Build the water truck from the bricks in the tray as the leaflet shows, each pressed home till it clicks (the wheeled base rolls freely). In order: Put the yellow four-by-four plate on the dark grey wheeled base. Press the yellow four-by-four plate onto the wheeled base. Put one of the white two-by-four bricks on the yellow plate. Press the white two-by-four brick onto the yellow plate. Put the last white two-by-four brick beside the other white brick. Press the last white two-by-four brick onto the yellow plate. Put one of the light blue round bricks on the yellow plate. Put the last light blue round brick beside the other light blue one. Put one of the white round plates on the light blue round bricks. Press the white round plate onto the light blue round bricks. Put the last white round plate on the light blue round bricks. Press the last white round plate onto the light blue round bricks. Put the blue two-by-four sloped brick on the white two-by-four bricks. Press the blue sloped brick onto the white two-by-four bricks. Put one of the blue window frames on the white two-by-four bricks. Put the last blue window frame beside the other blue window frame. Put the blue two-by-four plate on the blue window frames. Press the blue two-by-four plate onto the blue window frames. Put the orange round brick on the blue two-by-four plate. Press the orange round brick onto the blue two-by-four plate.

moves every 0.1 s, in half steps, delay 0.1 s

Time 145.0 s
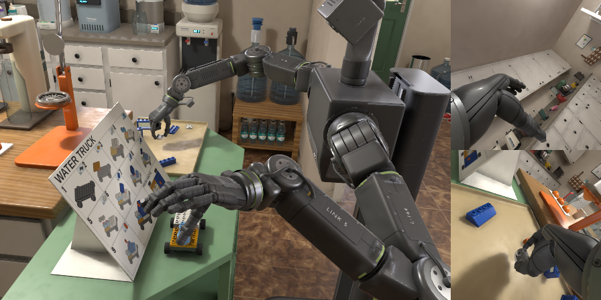C528 R448658571500600500419500442016t513519604i513559605m506537557r492535552l482533547e536593599 L484587359431550448540587530081t513510603i518411604m503410605r489410602l476412586e586619360

R520468460
R533470434e511466506
R543474407
R554478387
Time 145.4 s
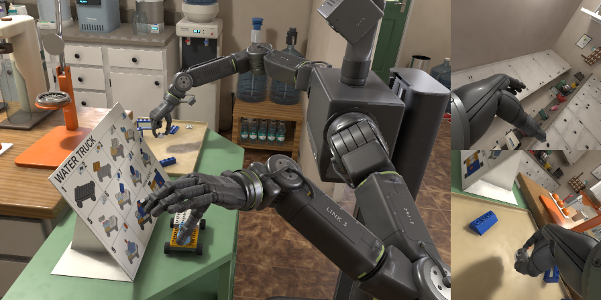C528 R449654568500600500419500442016t513519604i513559605m506537557r492535552l482533547e537590600 L484587359431550448540587530081t513510603i518411604m503410605r489410602l476412586e586619360

R559484377
R563486372498500499500
R563488372e481468483
R564488370e471468472
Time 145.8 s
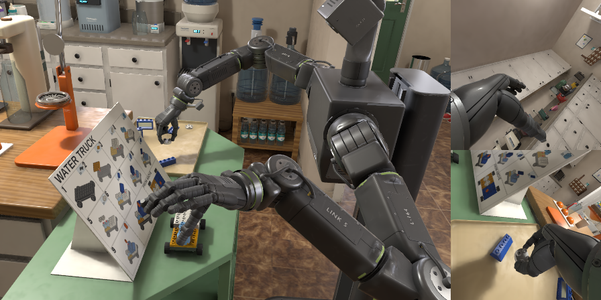C528 R458651548500600501419500442016t513519604i513559605m506537557r492535552l482533547e537584599 L484587359431550448540587531081t513510603i518411604m503410605r489410602l476412586e586619360

R563488369498500499500
R563490369
R558488368
R554488367
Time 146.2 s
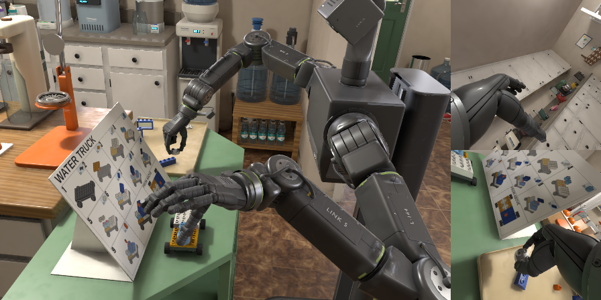C528 R468649527500600501419500442016t513519604i513559605m506537557r492535552l482533547e532580594 L484587359431550448540587531081t513510603i518411604m503410605r489410602l476412586e586619360

R549488367
R543488364e432492415
R537488362
R530488362
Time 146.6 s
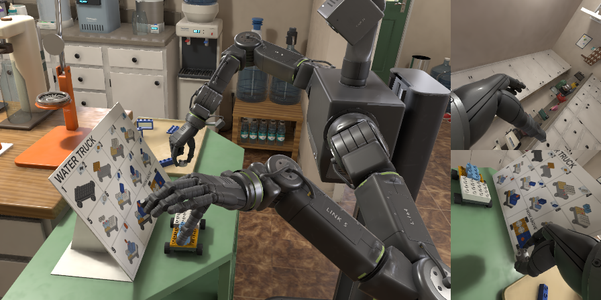C528 R474648508500600501418501442016t513520604i513559605m506537557r492535552l482533547e522579585 L484587359431550448540587531081t513510603i518411604m503410605r489410602l476412586e586619360

R524488360
R520486359498502499500e442498378
R518486358e450496371
R517488359e460496368
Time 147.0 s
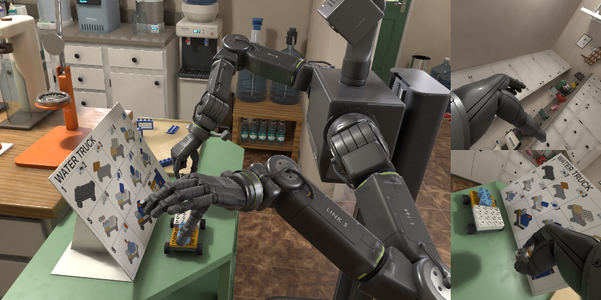C528 R479646483501600501418501442016t513520604i513559605m506537557r492535552l482533547e512578567 L484587359431550448540587531081t513510603i518411604m503410605r489410602l476412586e586619360

R517488359
R515490363499500502500
R515492373
R512496389
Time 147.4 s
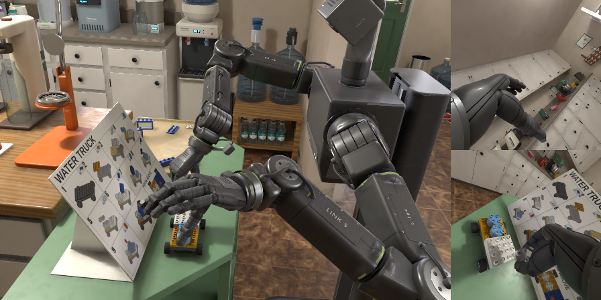C528 R481644463501600501418502443016t513520604i513559605m506537557r492535552l482533547e506578546 L484587359431550448540586531081t513510603i518411604m503410605r489410602l476412586e586619360

R511504413
R507510438e498536440
R504512465e497540468
R502512484e497542485
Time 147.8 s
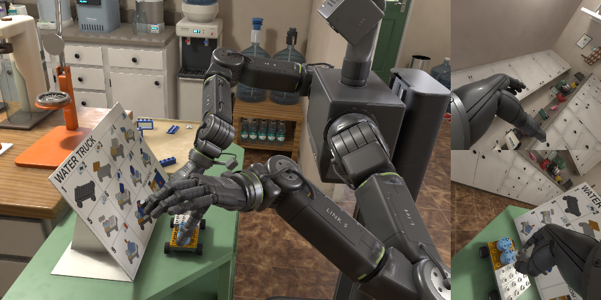C528 R482644445501600501418502443016t513520604i513559605m506537557r492535552l482533547e505581531 L484587359431550448540586531081t513510603i518411604m503410605r489410602l476412586e586619360

Re498528493
R502504501
hold
hold
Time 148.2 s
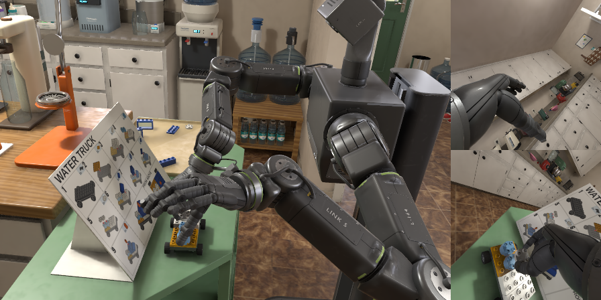C528 R483646442501600500418501443016t513520604i513559605m506537557r492535552l482533547e504586530 L484587359431550448540587531081t513510603i518411604m503410605r489410602l476412586e586619360

hold
hold
hold
R502498504
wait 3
R502502501e500508497
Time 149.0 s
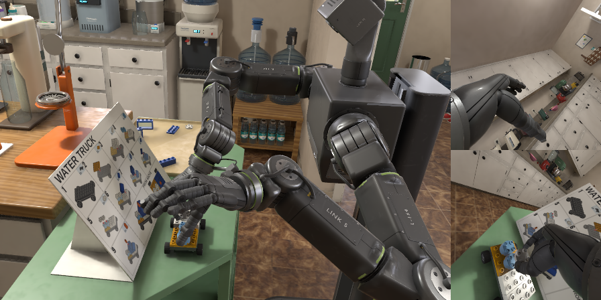C528 R483646442501600500418501443016t513520604i513559605m506537557r492535552l482533547e504587530 L484587359431550448540587531081t513510603i518411604m503410605r489410602l476412586e586619360

R503508502503502500500e499520494
R503516502e499528494
R503522502e498536496
R503522502e500536500
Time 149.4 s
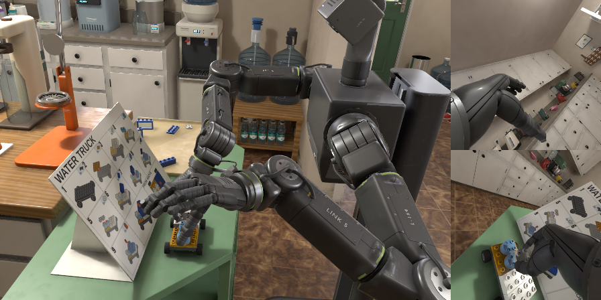C528 R483648442501600501418502443016t513520604i513559605m506537557r492535552l482533547e504589530 L484587359431550448540587531081t513510603i518411604m503410605r489410602l476412586e586619360

R502518501e500538500
R502514501e501532496
Re501530498
R503504502500500500500
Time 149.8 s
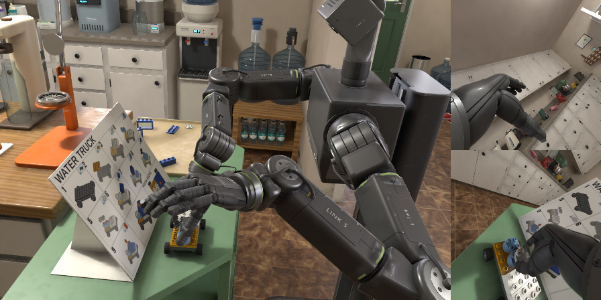C528 R483651442501600502417502444016t513520604i513559605m506537557r492535552l482533547e504594530 L484587359431550448540587531081t513510603i518411604m503410605r489410602l476412586e586619360

R503502502
hold
hold
hold
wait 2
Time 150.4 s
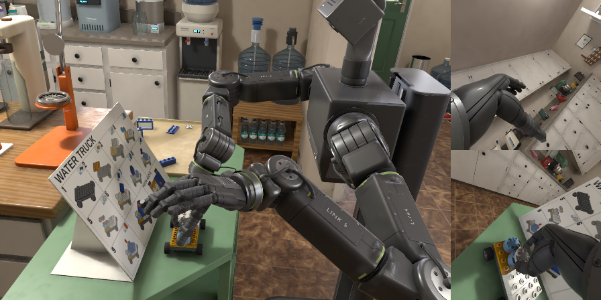C528 R483651442501600502417502444016t513520604i513559605m506537557r492535552l482533547e504597530 L484587359431550448540587531081t513510603i518411604m503410605r489410602l476412586e586619360

R503500502
R502502501501502498500e501514498
R502504501e502526497
R502506501e503528500
Re503522500
R505504504
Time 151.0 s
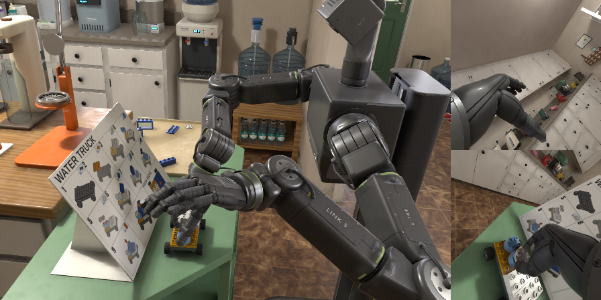C528 R483652442502600502417503444016t513520604i513559605m506537557r492535552l482533547e505599530 L484587359431550448540587531081t513510603i518411604m503410605r489410602l476412586e586619360

R503502502
hold
hold
hold
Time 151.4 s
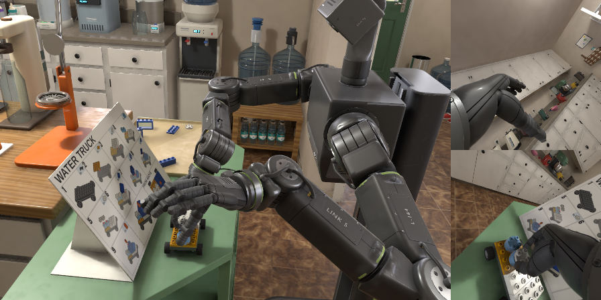C528 R483653442502600502417503444016t513520604i513559605m506537557r492535552l482533547e505601530 L484587359431550448540587531081t513510603i518411604m503410605r489410602l476412586e586619360

hold
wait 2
Rt500502500i500498500
Rt500499500i500499500
Ri500501500
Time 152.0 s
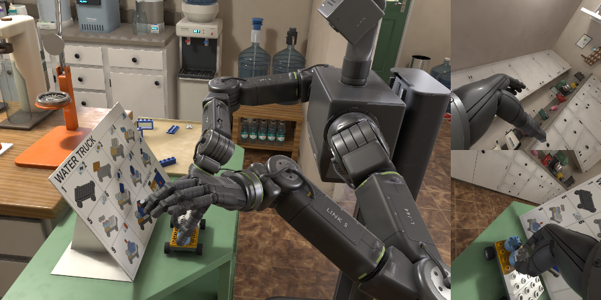C528 R483653442502600502417503444017t513519604i513560605m506537557r492535552l482533547e505601530 L484587359431550448540587531081t513510603i518411604m503410605r489410602l476412586e586619360

Rt500498500i500502500
Rt500498500i500503500
Rt500497500i500503500
Rt500497500i500503500m500500501r500500501l500500501
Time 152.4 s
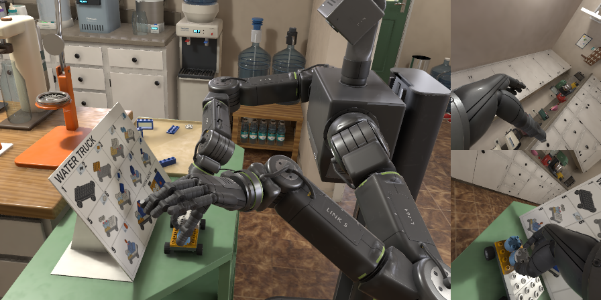C528 R483653442502600502417503444021t513517604i513563605m506537557r492535552l482533547e505601530 L484587359431550448540587531081t513510603i518411604m503410605r489410602l476412586e586619360

Rm500499503r500500502
Rt500498500m500499504r500499502
Rr500499502l500500501
R500494503499494502500m499500502l500500501
R502484504498486503500r499500501l500500501
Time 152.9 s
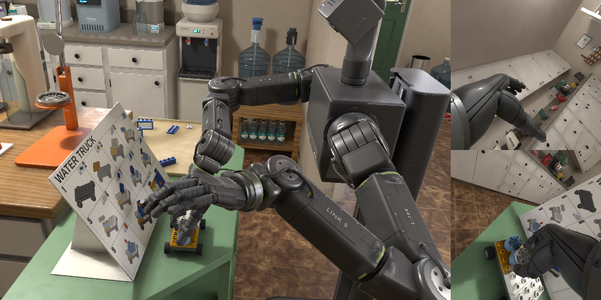C528 R483653442502600502417503444024t513514604i513564605m506536561r492534554l482533548e505601530 L484587359431550448540587531081t513510603i518411604m503410605r489410602l476412586e586619360

R502476504498478503500l500500501
R501472506496472502500m500500501r500500501l500500501
R499476504496476502500
R500484503
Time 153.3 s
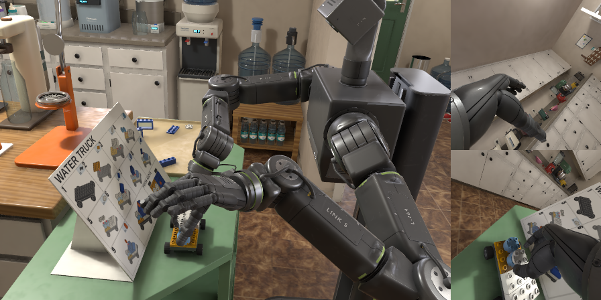C528 R483650442501600501423501436024t513514604i513565605m505536562r491534555l482533549e505600533 L484587359431550448540587531081t513510603i518411604m503410605r489410602l476412586e586619360

R500492503499492502500
R503496502
Rt500505500i500494500
Rt500511500i500489500
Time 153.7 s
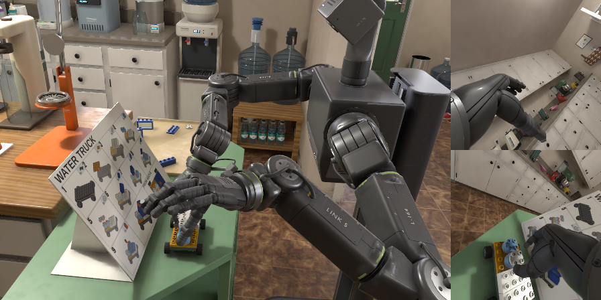C528 R482648442500600500428500431024t513514604i513565605m505536562r492534555l482533550e504599535 L484587359431550448540587531081t513510603i518411604m503410605r489410602l476412586e586619360

Rt500512500i500488500
Rt500503500i500496499
Rt501515495i502484494m500500498r500500498l500500499
Rt500502500i500498500m500501500r499500500l500500501
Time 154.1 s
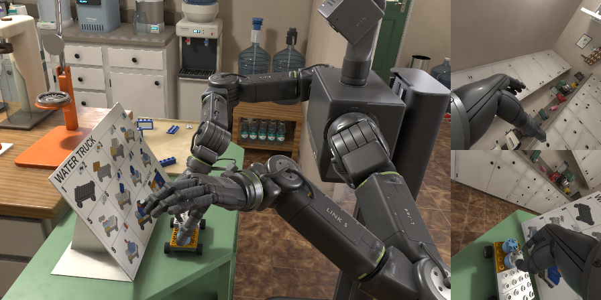C528 R483648442500600500428500431008t513524604i513554605m505536562r492534555l482533550e504599535 L484587359431550448540587531081t513510603i518411604m503410605r489410602l476412586e586619360

hold
Rt500498501i500503501m500500501r500500501l500500501
Rt502517494i503484493m500500498r500500498l501500498
Rt500502499i500497499m500499500r501500500l501500500
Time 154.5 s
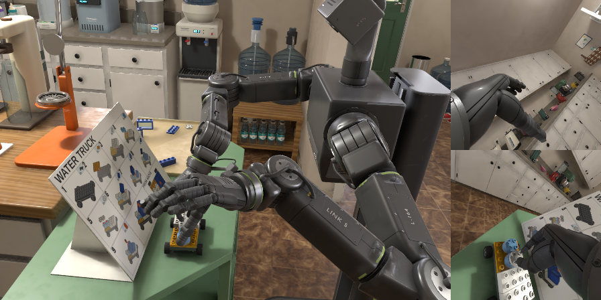C528 R483648442500600500428500431004t513527604i513551605m505537562r491534555l482533550e504599535 L484587359431550448540587531081t513510603i518411604m503410605r489410602l476412586e586619360

R502502501t501509497i501491497m500500498r500500498l501500499
R502508501t501507497i501493497m500500497r500500498l500500498
R502512501t500494503i499508503m500500501r500500501l500500501
R503516502t499493503m500500502
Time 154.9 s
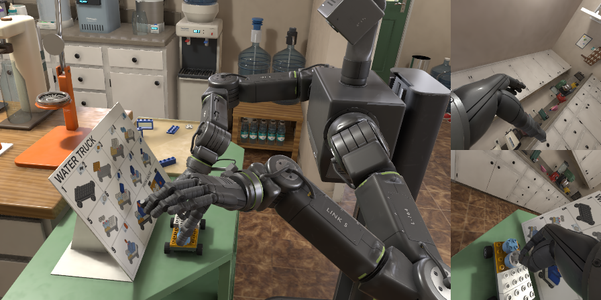C528 R482649442500600500428500431000t513534602i515543602m505537560r492534554l482533549e504600535 L484587359431550448540587531081t513510603i518411604m503410605r489410602l476412586e586619360

R502516504m500500502r500500502l500500502
R502516504m500500501
R500520503t500497500
R500524503i499504500
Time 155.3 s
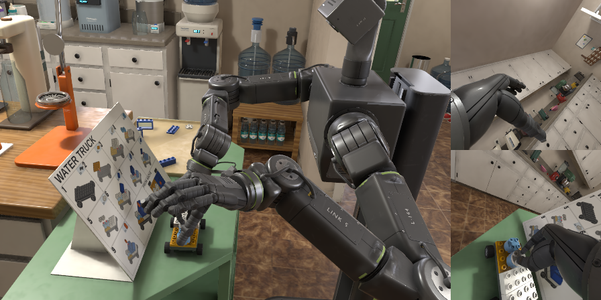C528 R483651442500600500428500431001t513529604i514549605m505537562r492534555l482533550e505601535 L484587359431550448540587531081t513510603i518411604m503410605r489410602l476412586e586619360

R502526501t500496501i499504501
hold
R500522503t500497501i499503501
R500518503t501503499i501497499m500500499r500500499l500500499
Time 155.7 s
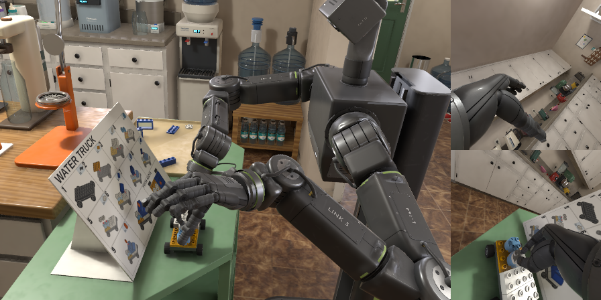C528 R483651442499600499428499431001t512529604i513550605m505536562r492534555l482533550e505602534 L485587359431550448540587530081t513510603i518411604m503410605r489410602l476412586e586619360

R499514504t501508498i501492498m500500497r500500497l500500498
R499508504i501493498l501500498
R499504504t500509498i501492498m500500497l501500498e498492499
R499496504t496491503i499507502m500500502r500500502l500500501e498490499
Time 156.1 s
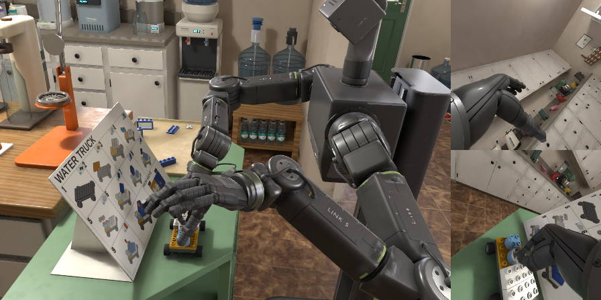C528 R483652442500600500428500431000t516535602i514545603m505537560r492534553l482533549e505602534 L485587359431550448540587531081t513510603i518411604m503410605r489410602l476412586e586619360

R500490503t496486503i499509502m500500502r500500502
R502484504t496484503m500500503
R503476502t497485502i499509501r500500501l500500501
R503466502t499492500i499508500
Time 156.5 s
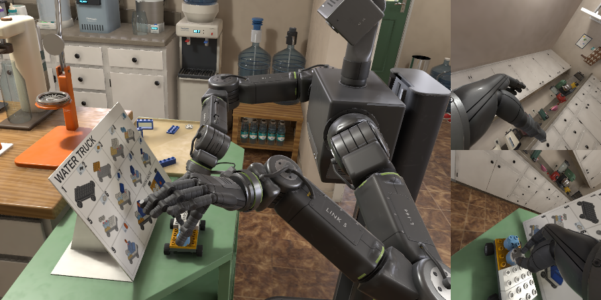C528 R482651442500600500428500431007t512525605i513551605m505537562r492534554l482533549e504600534 L484587359431550448540586531081t513510603i518411604m503410605r489410602l476412586e586619360

R503462502t501498499
R502466501
R502474501t501502499i500501500
R502484501
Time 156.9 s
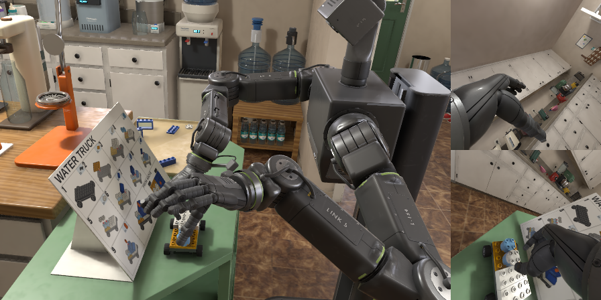C528 R482645442500600500428500431017t512518604i513559605m505537562r492534555l482533550e504598535 L484587359431550448540587531081t513510603i518411604m503410605r489410602l476412586e586619360

Rt500501500
R503496502
hold
hold
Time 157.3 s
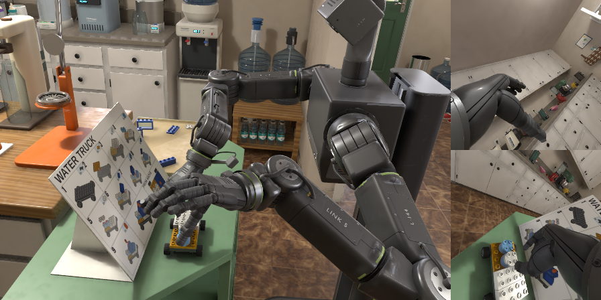C528 R482644442500600500428500431016t512520604i513559605m505537562r492534555l482533550e504597535 L484587359431550448540587531081t513510603i518411604m503410605r489410602l476412586e586619360

R501490511t500497500i500503500
R501482526t500492500i500508500
R499480554500502500500i500507500
R497486583500506500500e503486575
R493494611500512500500
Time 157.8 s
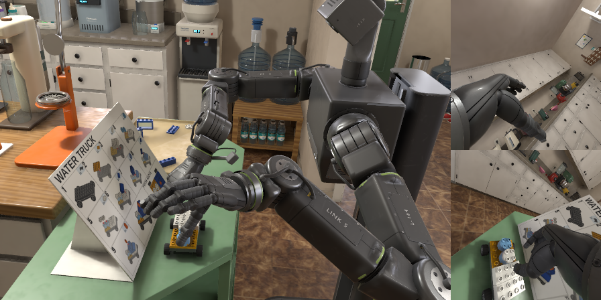C528 R482642446500600500427500431024t512514604i513565605m505537562r492534555l482533550e504596538 L484587359431550448540587531081t513510603i518411604m503410605r489410602l476412586e586619360

R493502631500516500500
R492506642501518498500
R491510647501518498500
R492512648501518498500e546502624
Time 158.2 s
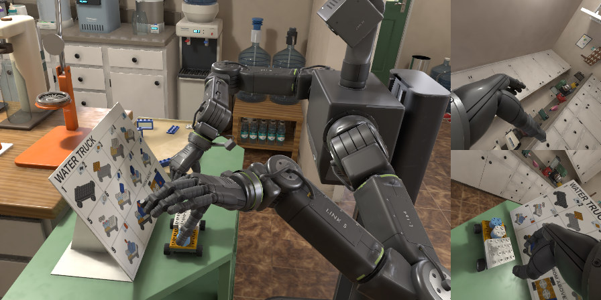C528 R481641464499600500423499437027t512512604i513566605m505537562r492534555l482533550e506595555 L484587359431550448540587530081t513510603i518411604m503410605r489410602l476412586e585620360

R492512648501518498500e554500620
R491512650501518498500e564498620
R491512650501520498500e570500612
R491512650500520500500e580500609
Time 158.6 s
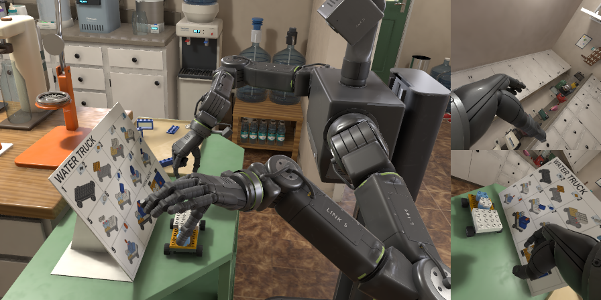C528 R479643488500600500417500445027t512512604i513566605m505537562r492534555l482533550e515596575 L484587359431550448540587531081t513510603i518411604m503410605r489410602l476412586e586619360

R493512651500520500500
R494512649500518500500
R492512648501518498500
R492512648501518498500
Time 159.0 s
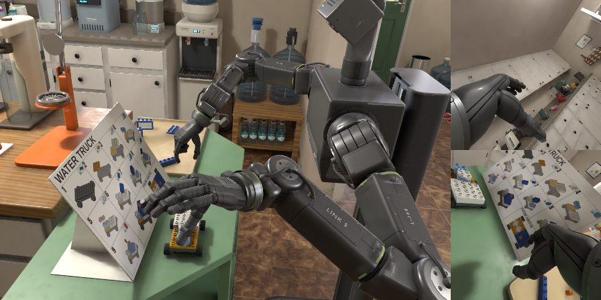C528 R477645511499600499411499454027t512512604i513566605m505537562r492534555l482533550e528596592 L484587359431550448540587531081t513510603i518411604m503410605r489410602l476412586e586619360

R490510648503520500500
R491510650502520501500e590494554
R492510648502520501500e588492547
R492510648500520500500e585494540
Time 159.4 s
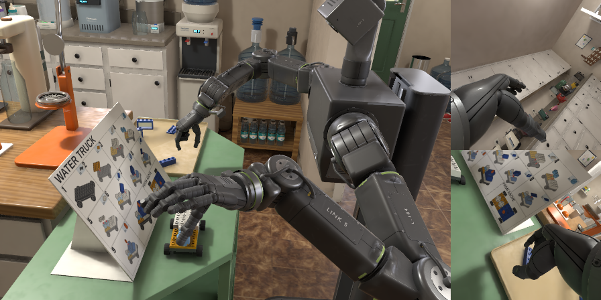C528 R476647535500600500407500463027t512512604i513566605m505537562r492534555l482533550e543596603 L484587359431550448540587530081t513510603i518411604m503410605r489410602l476412586e586619360

R491512647500520500500e576492533
R491512647500518500500
R491512647500518500500
R492510648500518500500
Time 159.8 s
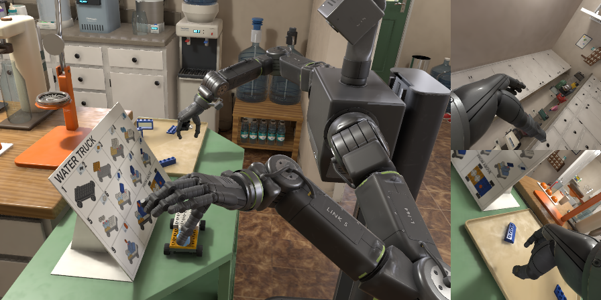C528 R474649558500600499404500473027t512512604i513566605m505537562r492534555l482533550e556595609 L484587359431550448540587530081t513510603i518411604m503410605r489410602l476412586e586619360

R492510648503520500500
R492510648502520501500
R491510647502520501500
R491512647502520501500
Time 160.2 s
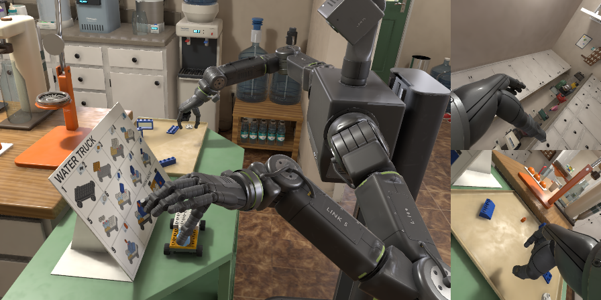C528 R472651582500600499401500483027t512512604i513566605m505537562r492534555l482533550e564594612 L484587359431550448540587530081t513510603i518411604m503410605r489410602l476412586e586619360

R491514644502518501500
R493518631502514501500
R496524613502510501500
R497528583
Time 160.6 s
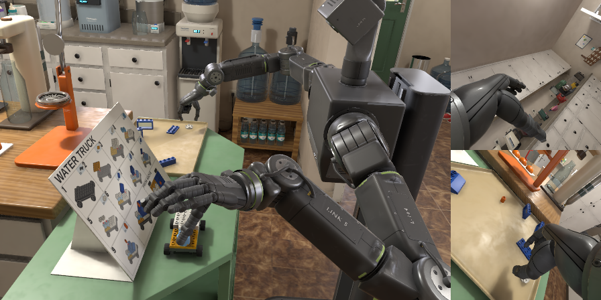C528 R471654604500600499400500493027t512512604i513566605m505537562r492534555l482533550e567595612 L484587359431550448540587530081t513510603i518411604m503410605r489410602l476412586e586619360

R499532554
R498528529
R500522513
hold
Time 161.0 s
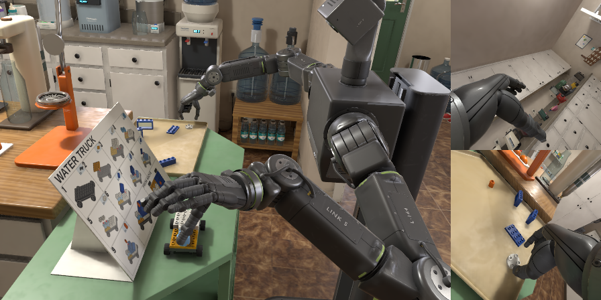C528 R470658615500600500400500495027t512512604i513566605m505537562r492534555l482533550e565596612 L484587359431550448540587530081t513510603i518411604m503410605r489410602l476412586e586619360

hold
hold
hold
hold
hold
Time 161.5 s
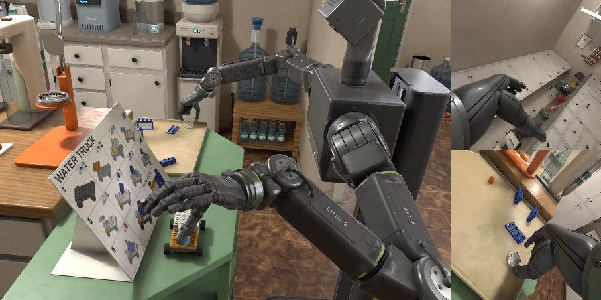C528 R470660616499600500400499495027t512512604i513566605m505537562r492534555l482533550e565597612 L484587359431550448540587530081t513510603i518411604m503410605r489410602l476412586e586619360

R502498497
hold
R502498497
hold
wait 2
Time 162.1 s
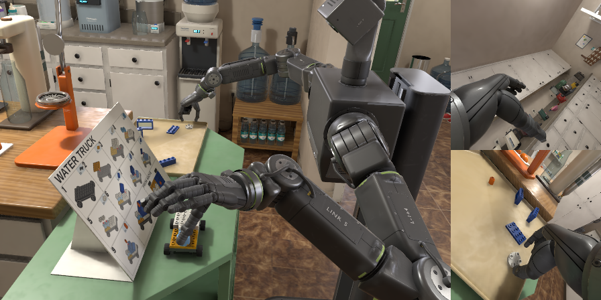C528 R470660616499600500400499495027t512512604i513566605m505537562r492534555l482533550e565597612 L484587359431550448540587530081t513510603i518411604m503410605r489410602l476412586e586619360

R503506500
R503514500
R503522500
R501528498
R501528498
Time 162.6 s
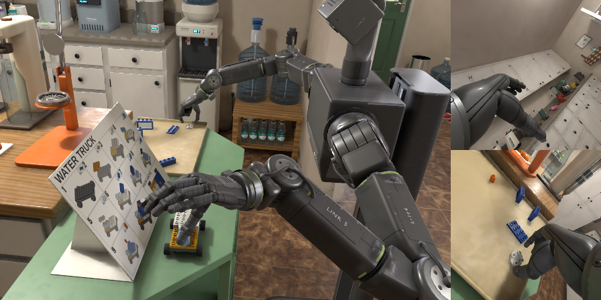C528 R470663616500600500400500495027t512512604i513566605m505537562r492534555l482533550e564597611 L484587359431550448540587530081t513510603i518411604m503410605r489410602l476412586e586619360

R501524498
R503518500
R503512500
hold
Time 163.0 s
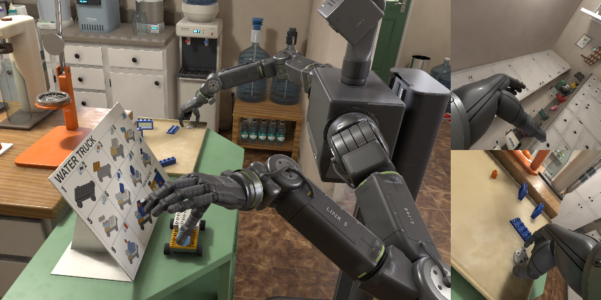C528 R470666615499600500400499495027t512512604i513566605m505537562r492534555l482533550e563598611 L484587359431550448540587530081t513510603i518411604m503410605r489410602l476412586e586619360

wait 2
R500500500t500503500i500497500
Rt500509500i500492500
Rt500512500i500488500
Rt500511500i500489500
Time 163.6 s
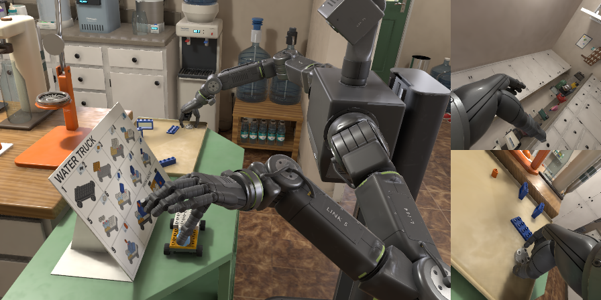C528 R470667615499600500400499495024t512514604i513564605m505537562r492534555l482533550e563599611 L484587359431550448540587530081t513510603i518411604m503410605r489410602l476412586e586619360

Rt500502500i500498500m500500499
Rm500500498r500500499l500500499
Ri501498499r500501498l500500498
Rm500500498
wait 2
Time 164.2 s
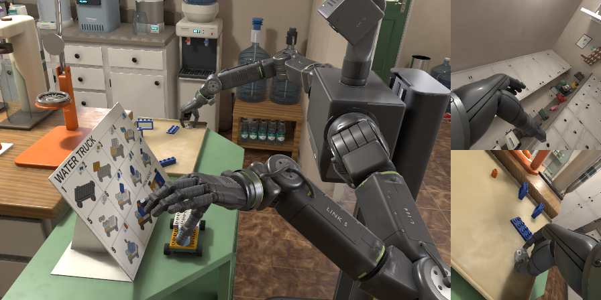C528 R470667616499600500400499495017t512518605i513560605m505537560r492534553l482533548e563599611 L484587359431550448540587530081t513510603i518411604m503410605r489410602l476412586e586619360

hold
hold
R503496500t500502499i500497499m500500499r500500499l501500499
R503490500t500505499i500495499
R503482500t501505499m500500498r500500498
